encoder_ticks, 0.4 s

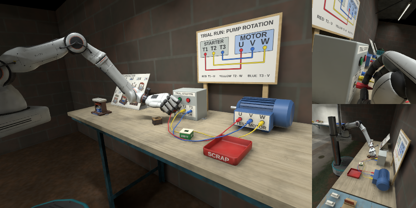R joints 37 65 78 83 -62 9, 604 -630 823, 31 -59 -75, -32 -80 50, 0, tips 23 53 153, 28 81 155, 9 63 90, -14 59 81, -31 59 73. Torso joints 547. Base. Camera -342 -950 1111, 88 42 -22, 42 -91 -8
2470,2790,2940,2989,1341,2154,0,23,53,153,28,81,155,9,63,90,-14,59,81,-31,59,73,547,0,0,2048

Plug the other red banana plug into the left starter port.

2465,2803,2910,3000,1348,2131,0,28,70,145,30,64,146,9,64,90,-14,60,80,-30,59,73,547,0,0,2048
